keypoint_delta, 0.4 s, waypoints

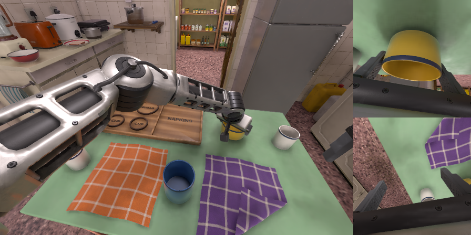R 384 253 145, 0 100 0, -95 0 31, 110. L 241 407 404, 39 82 41, -72 0 69, 99. Base. Camera 451, 0 67 75, 100 0 0

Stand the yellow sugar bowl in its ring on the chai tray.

R500500500 L455452520507501493492501507 B500500500
